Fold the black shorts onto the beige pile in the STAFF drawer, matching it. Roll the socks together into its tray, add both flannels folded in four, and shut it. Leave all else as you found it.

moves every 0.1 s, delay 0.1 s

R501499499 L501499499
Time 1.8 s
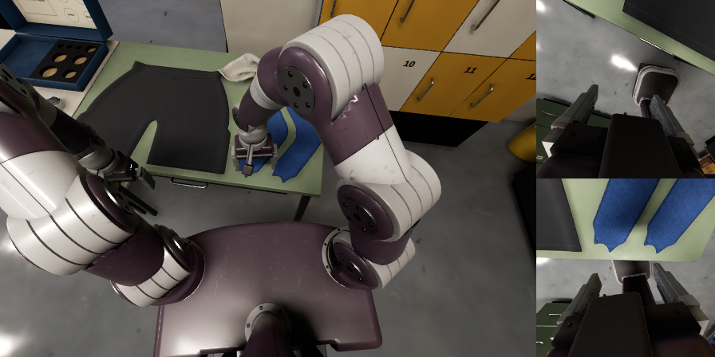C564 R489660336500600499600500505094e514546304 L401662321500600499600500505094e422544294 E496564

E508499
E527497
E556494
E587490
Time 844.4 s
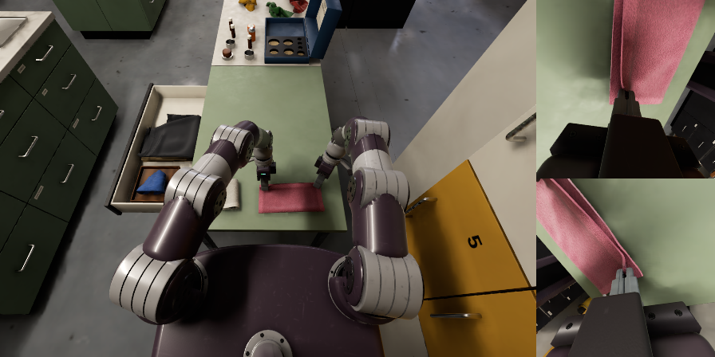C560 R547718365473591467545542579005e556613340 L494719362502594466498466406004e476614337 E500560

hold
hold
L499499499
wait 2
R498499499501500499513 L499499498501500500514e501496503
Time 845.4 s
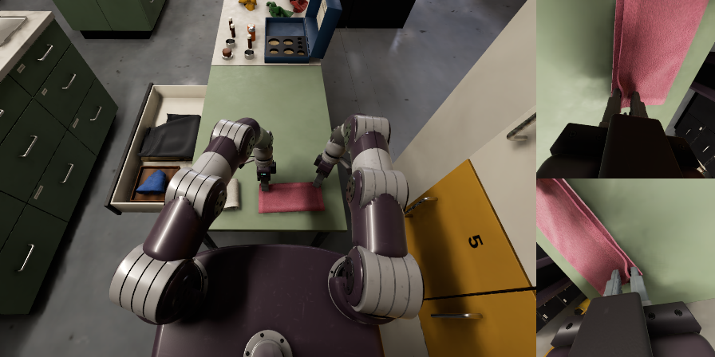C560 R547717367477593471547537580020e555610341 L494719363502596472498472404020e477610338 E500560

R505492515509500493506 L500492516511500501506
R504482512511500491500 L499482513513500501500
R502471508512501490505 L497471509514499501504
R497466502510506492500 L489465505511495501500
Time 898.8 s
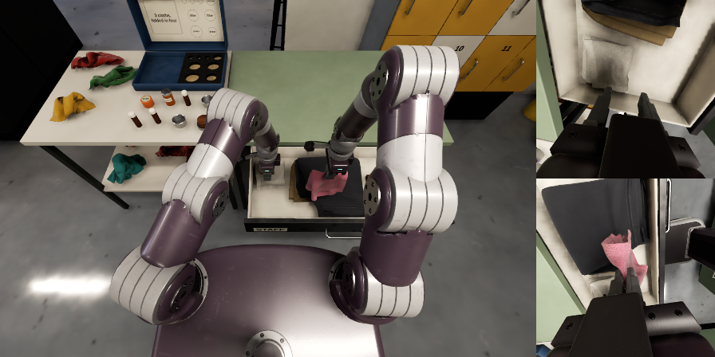C560 R549675352500600500498500400008e547556320 L496701371500600508499508400049e481583333 E500560

L467479493498500500497
L461483491
L460483491499500500500
L460483491499500501500
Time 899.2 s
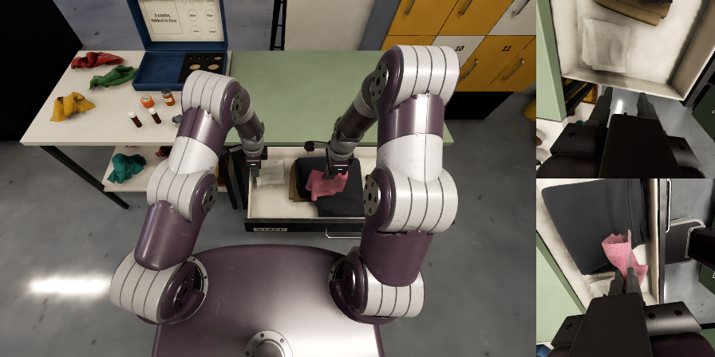C560 R549675352500600500498500400008e547556320 L484691368500600504499504400046e472573332 E500560

L461483491498500501496
L461483491
L461483491499500501500
L460483491499500501500
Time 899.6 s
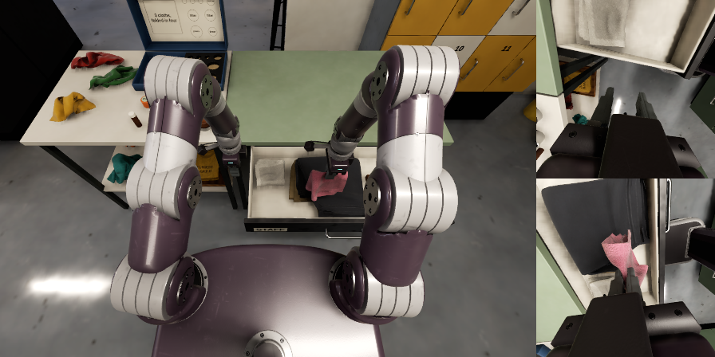C560 R549675352500600500498500400008e547556320 L467684364501600502499502400042e461565330 E500560

L464484492498500501500
L479490495
L493496499500500501497
L499499500500500500497
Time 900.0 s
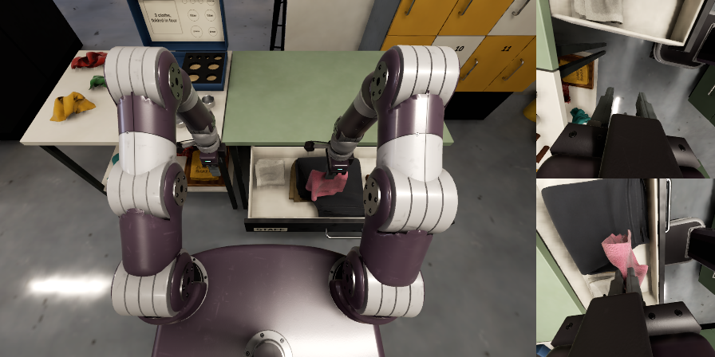C560 R549675352500600500498500400008e548556320 L453678362500600500499500400042e452559327 E500560

L500499500500500500500
L500499499
hold
hold
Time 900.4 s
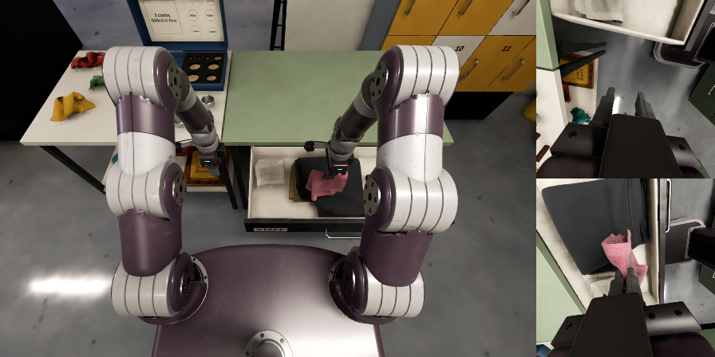C560 R549675352500600500498500400008e547556320 L453678362500600500499500400039e452559327 E500560

hold
R497500499
R482501500
R465502500
R457502500
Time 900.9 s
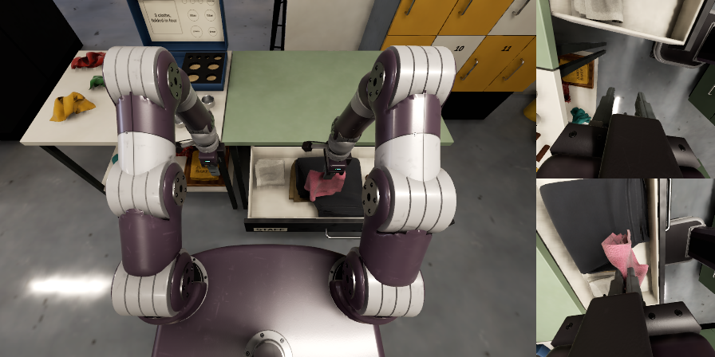C560 R545676352500600500498500400008e545556320 L453678362500600500499500400039e451559327 E500560

R456502501
R456503501
R457503500
R457502500
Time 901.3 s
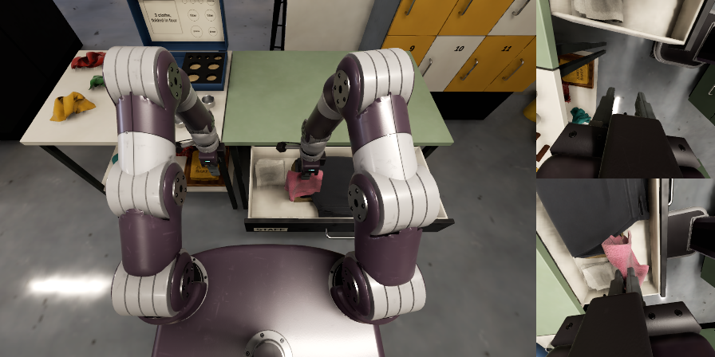C560 R527677353501600500498500400008e533558321 L453678362500600500499500400039e452559327 E500560

R458503500500500501500
R465508499498500501500
R473513499496500501500
R476516499495500501500
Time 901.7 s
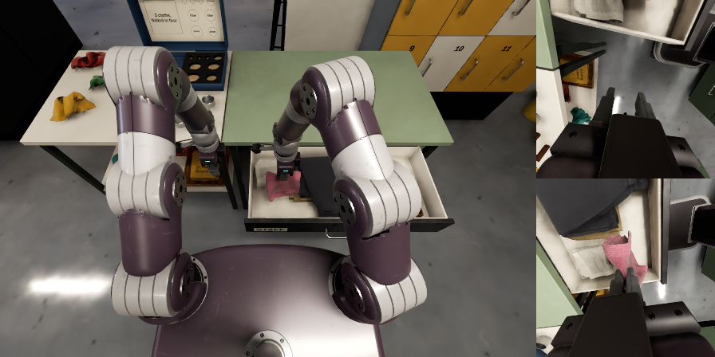C560 R509680353501600498499498400008e522562321 L453678362500600500499500400039e452559327 E500560

R479517498494501501500
R487518495492501501500
R496520493491500501500
R501522492490500500500
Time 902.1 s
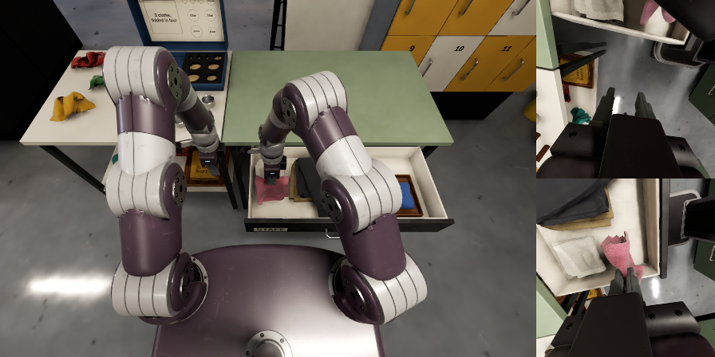C560 R500688352500599489498489401008e516571325 L453678362500600500499500400039e452559327 E500560

R502521490489500500500
R501518484487500500500
R501514479485500500500
R500507485489500501500
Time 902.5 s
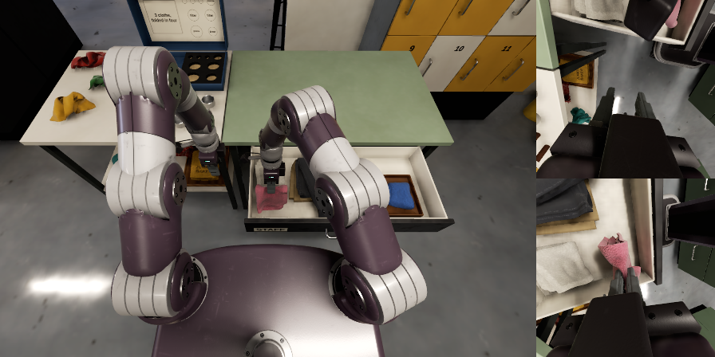C560 R500697348500596472499472404008e515583331 L453678362500600500499500400039e452559327 E500560

R500502494
hold
R501499499
hold
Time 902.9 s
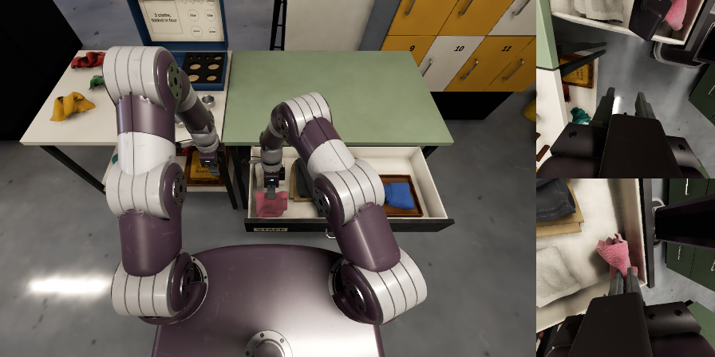C560 R500699344499593463499463407008e515587332 L453678362500600500499500400039e452559327 E500560

hold
hold
hold
hold
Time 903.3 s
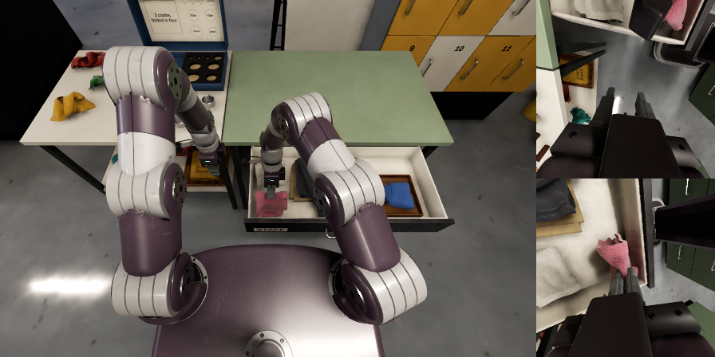C560 R500699344499593463499463407008e515587332 L453678362500600500499500400039e452559327 E500560

hold
hold
hold
hold
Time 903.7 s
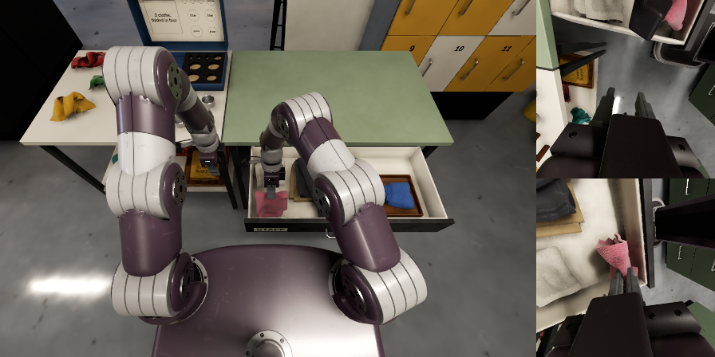C560 R500699344499593463499463407008e515587332 L453678362500600500499500400039e452559327 E500560

hold
hold
hold
hold
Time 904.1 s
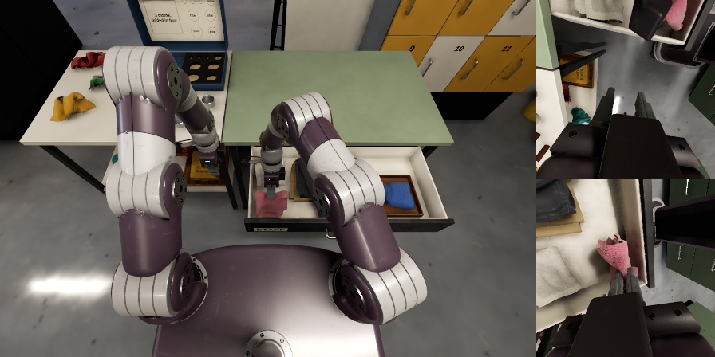C560 R500699344499593463499463407008e515587332 L453678362500600500499500400039e452559327 E500560

hold
hold
hold
hold
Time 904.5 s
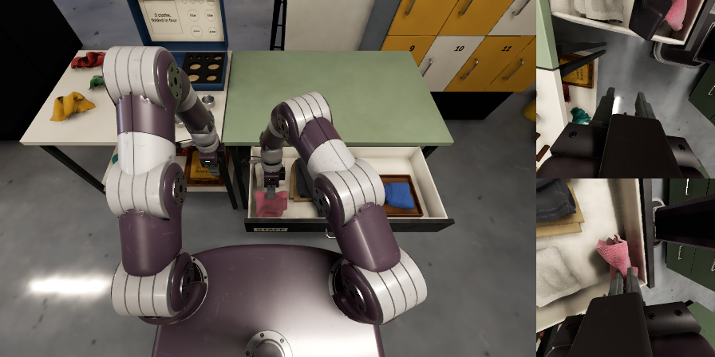C560 R500699344499593463499463407008e515587332 L453678362500600500499500400039e452559327 E500560

hold
hold
hold
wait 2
R501506512501500500500
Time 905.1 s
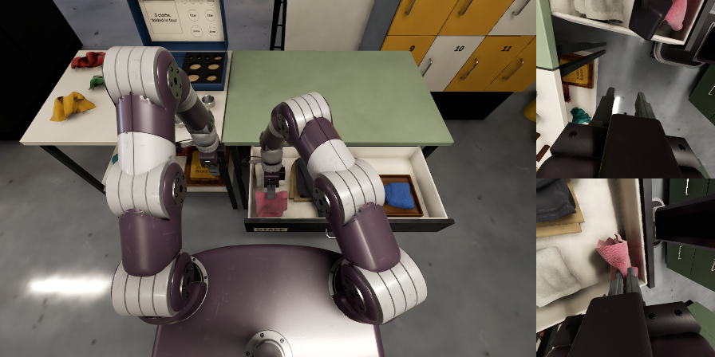C560 R500699344499593463499463407008e515587332 L453678362500600500499500400039e452559327 E500560

R501514526502500500500
R501517532504500500500
R501516533506500500500
R500517532507500500500
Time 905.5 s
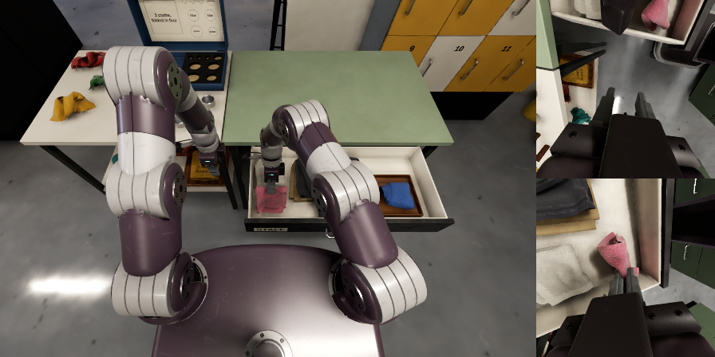C560 R500704354500594465499465406008e516595335 L453678362500600500499500400039e452559327 E500560

R500520529507500500500
R501522525507500500500
R501522519506500500500
R501514510504500500500
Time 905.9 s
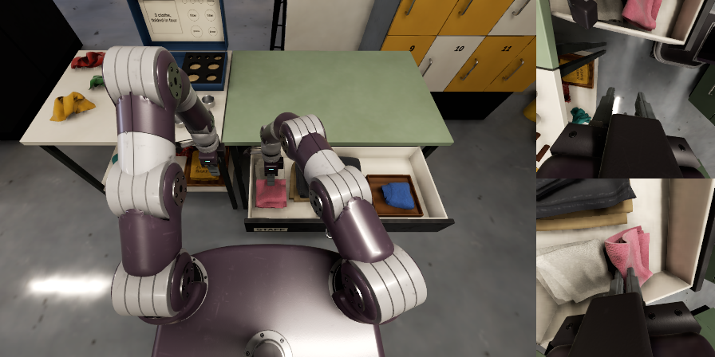C560 R501713367500596474499474404008e517607337 L453678361500600500499500400039e452559327 E500560

R500505502
hold
hold
R501508496
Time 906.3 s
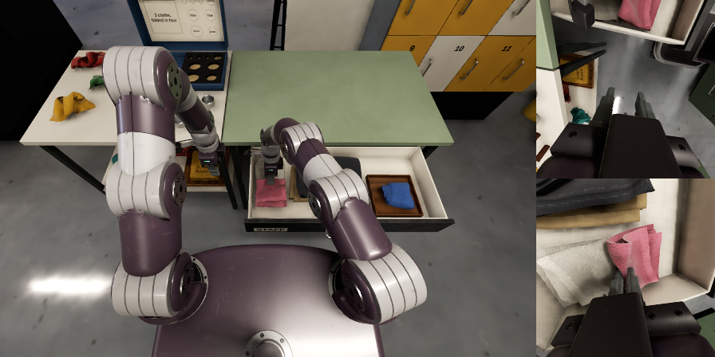C560 R500717369500597476499476403008e517612337 L453678361500600500499500400039e452559326 E500560

R501516493500500500500
R500519489499500500500
R500517485498500501500
R501511479497500501500
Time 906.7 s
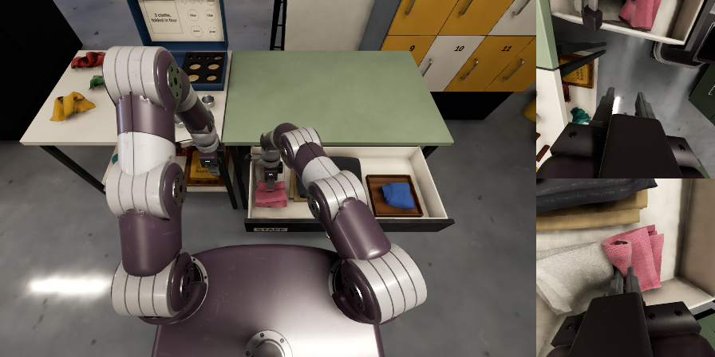C560 R500723366500597475499475403008e517616336 L453678361500600500499500400039e452559326 E500560

R501506477496501500500
R500502484
hold
hold
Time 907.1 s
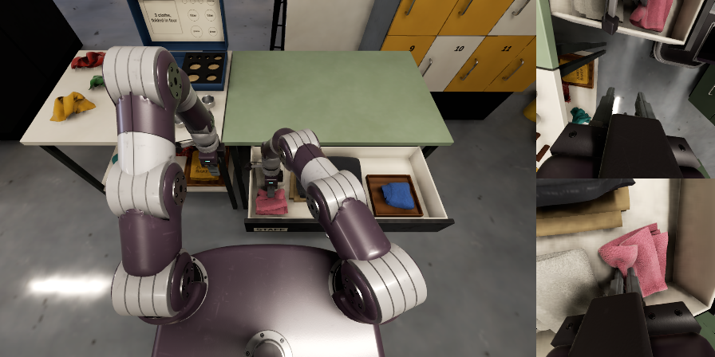C560 R500726359500596471498471404008e516616336 L453678362500600500499500400039e452559327 E500560

hold
R501502502501499500512
R501504504502499500523
R500503505502500500500
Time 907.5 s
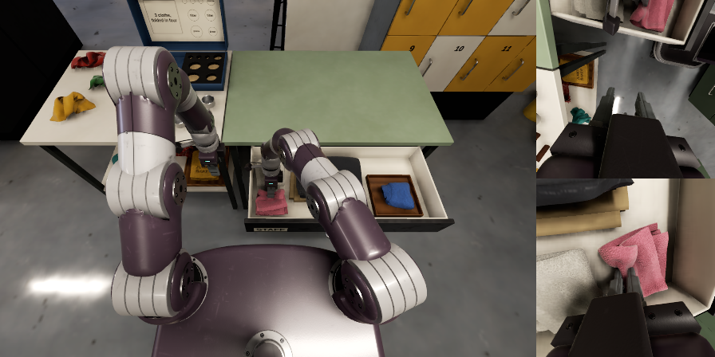C560 R500727359500596471499471404021e516617336 L453678362500600500499500400039e452559327 E500560

R500500506503500500509
R500498506504500500500
R500494505505500500503
R500479505506500500500
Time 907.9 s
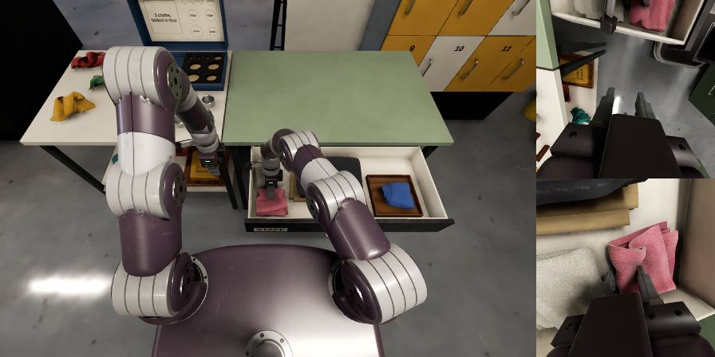C560 R500727362500597475499475403041e516617336 L453678362500600500499500400039e452559327 E500560

R501463505507500500500
R506456499507500500497
R511456493507500500500
R512457491507500500500
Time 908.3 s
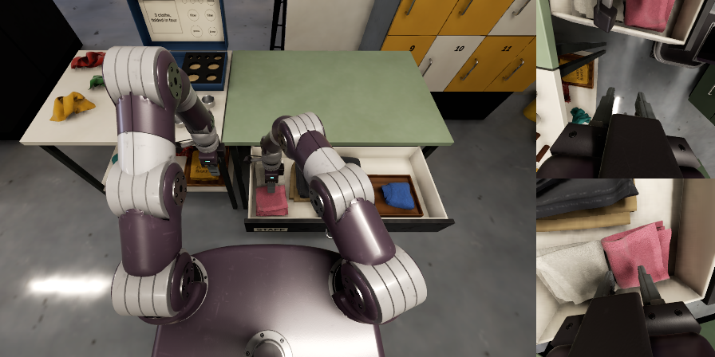C560 R501714363500599485499485401040e516600335 L453678361500600500499500400039e452559326 E500560

R512458491507500500500
R513458491507500500500
R512461491506500499500
R508476494503500499500
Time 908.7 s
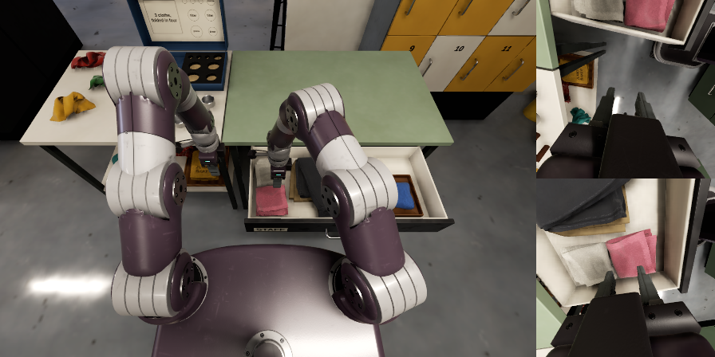C560 R507696360499600497499497400041e519577329 L453678362500600500499500400039e452559327 E500560

hold
R501499499
hold
R501502498500500500487
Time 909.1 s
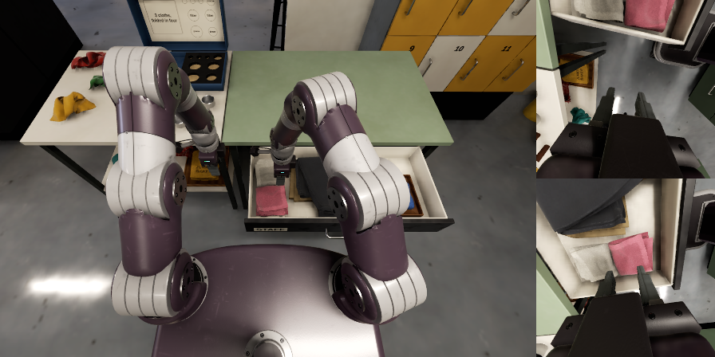C560 R508690359500600500499500400041e521572326 L453678362500600500499500400039e452559327 E500560

R503519495498500500500
R506538491496500500486
R507546490496500500500
R507547490496500500491
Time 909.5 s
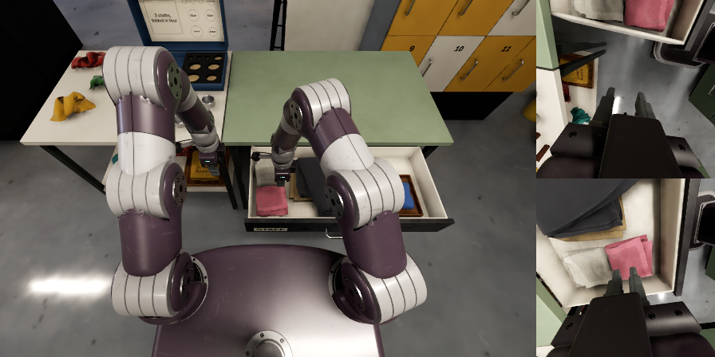C560 R510699357500600497499497400015e520579330 L453678362500600500499500400039e452559327 E500560

R507546490496500500500
R507545489497500500500
R504539493498500501500
R502531497
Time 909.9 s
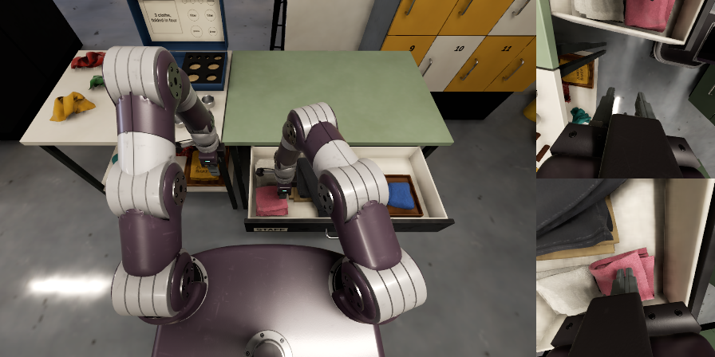C560 R512719352501600490499490401003e520597335 L453678362500600500499500400039e452559327 E500560

R501517499
hold
hold
hold
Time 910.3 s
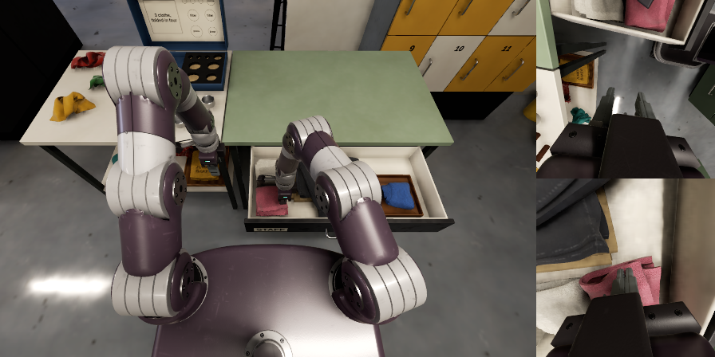C560 R513728352500599489499489401003e521605336 L453678362500600500499500400039e452559327 E500560

R500501500
R500502500
hold
R500501499
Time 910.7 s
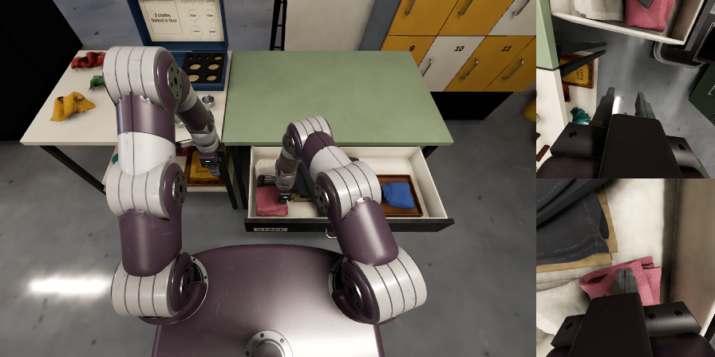C560 R513728352500599489499489401003e521606336 L453678362500600500499500400039e452559327 E500560

hold
hold
R501502499
R500503499
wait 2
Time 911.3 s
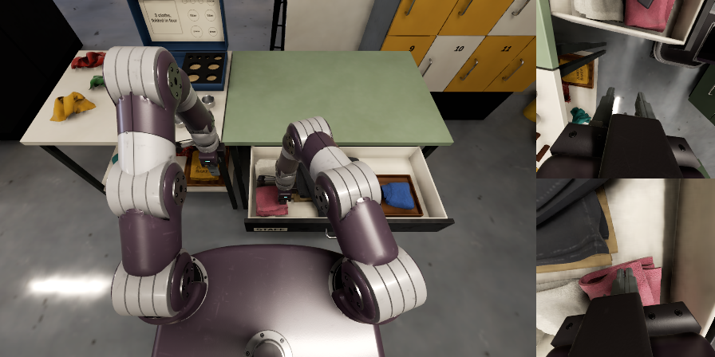C560 R513729352500599490499490401003e521606336 L453678362500600500499500400039e452559327 E500560

R500502494
R499501489
R498501486
R498500486
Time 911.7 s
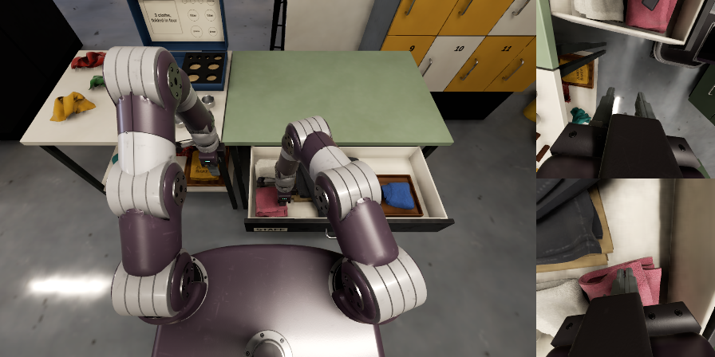C560 R512729350500600490499490401003e520605335 L453678362500600500499500400039e452559327 E500560

R499489489
R499477497500500500500
R495474511503500500500
R490476523506500500500
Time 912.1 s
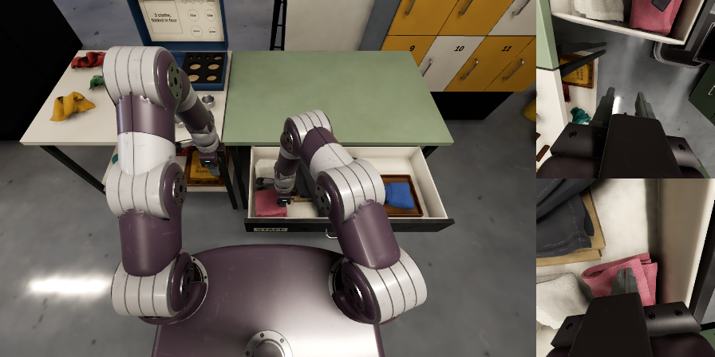C560 R511722348500600491499491400003e519600334 L453678362500600500499500400039e452559327 E500560

R487478527507500500500
R487479528507500499500
R488478528508500500500
R489479526507500500500
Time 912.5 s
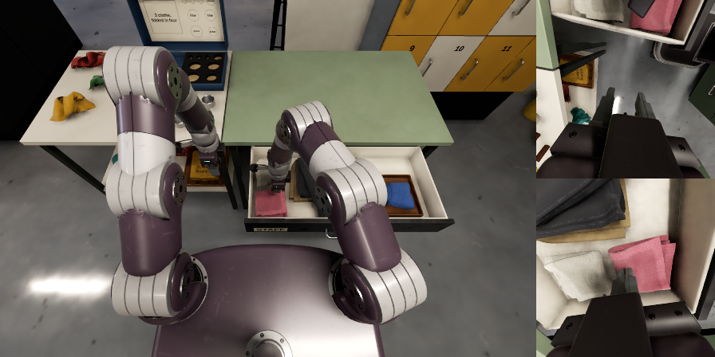C560 R506713360500600502499502400003e517593333 L453678362500600500499500400039e452559327 E500560

R493487515504500500500
R498496505502500500500
hold
hold
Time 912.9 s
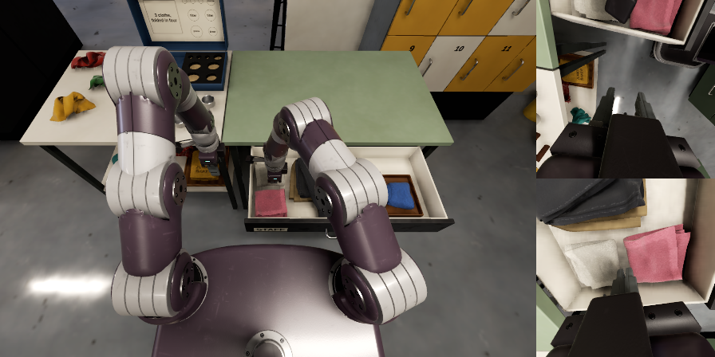C560 R504709366500600507499507400003e516590332 L453678362500600500499500400039e452559327 E500560

R513487493501500500506
R526475487501500500511
R531471484501500500500
R532472484501500500506
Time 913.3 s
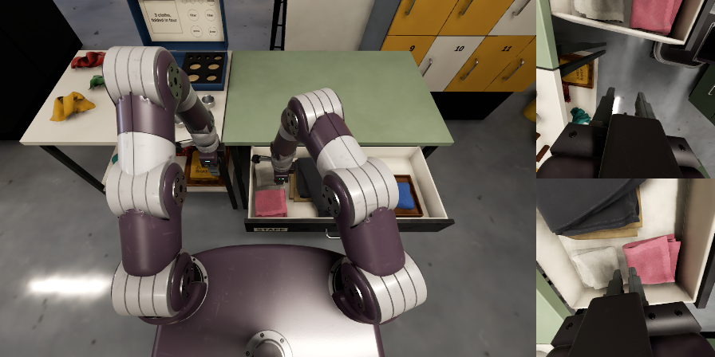C560 R511702363500600508499508400014e520583331 L453678361500600500499500400039e452559327 E500560

R531472485501500500500
R530473485502500499503e520471492 Le500501500
R528484483503500499500e517480491 Le499501500
R525494481504500500500
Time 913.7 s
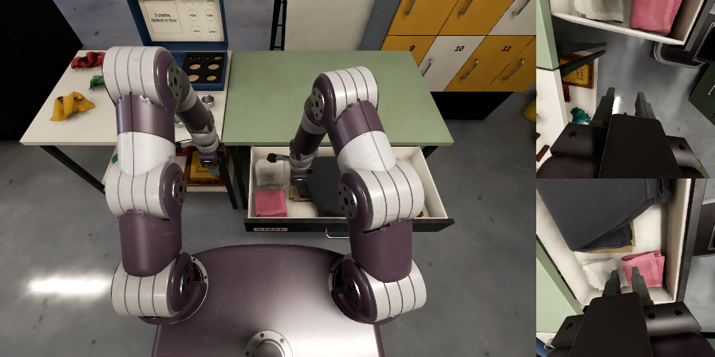C560 R524690356500599512499512401023e528569327 L453678362500600500499500400039e452559327 E500560

R524499479505500500503
R525500476506500499500
R528500473507500499503
R530501471507500499500
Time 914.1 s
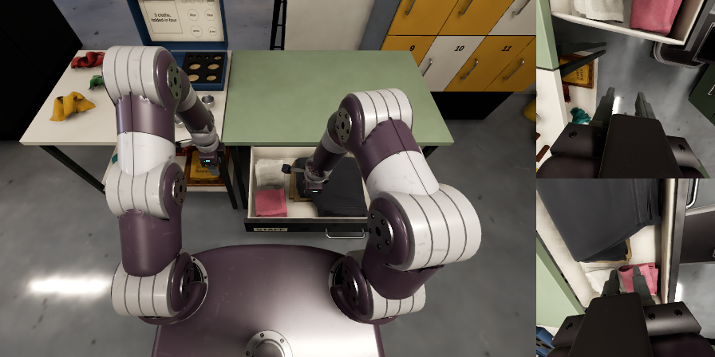C560 R534690348500598521499521402029e537568313 L453678362500600500499500400039e452559327 E500560

R529501471506500500500
R519501480504501500500
R507501491
R501501497
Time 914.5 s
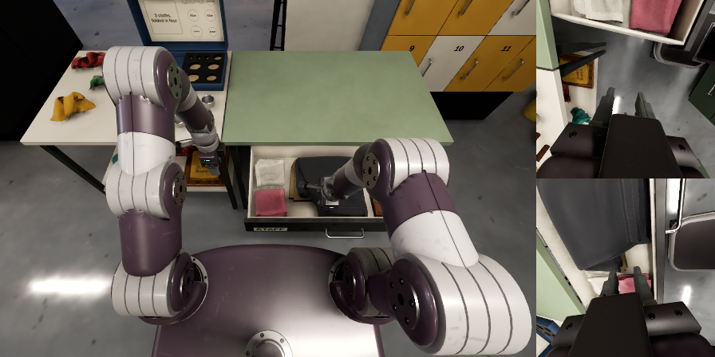C560 R544690339500595530498530405029e544571294 L453678362500600500499500400039e452559327 E500560

hold
R502500496500499500503
R508499490502500500500e504499496
R514499487504500500500e507495500 Le500499501
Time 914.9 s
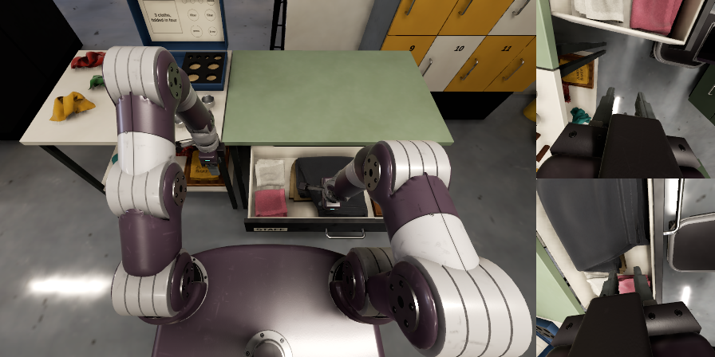C560 R545691338499596529499529404032e545572293 L453678362500600500499500400039e452559327 E500560

R518500486505500499500e509495503 Le500500500
R518501485504500499503e511496503 Le500501499
R523500480505500499500e518496503 Le501501499
R528502474508500500500e526500505 Le499501500
